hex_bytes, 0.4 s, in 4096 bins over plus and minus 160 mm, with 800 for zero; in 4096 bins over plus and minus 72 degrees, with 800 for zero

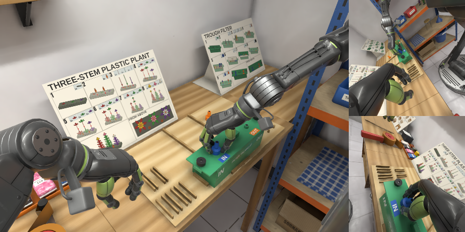R 126 503 513, 0 100 0, -100 0 7, 21, tips 15 29 124, 22 64 126, 4 65 126, -13 58 122, -27 60 109. L -102 413 284, 1 100 0, -73 0 -68, 20, tips 15 -30 124, 24 -64 126, 6 -65 126, -10 -40 66, -21 -39 60. Base. Camera 614, 0 60 80, 100 0 0

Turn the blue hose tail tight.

7F87F67F48058005D7A088027858087F787D8098018588078008887FF7FF8888007FE7F77FF800800800CBD800800800800800800800800800800800800800800800800800800
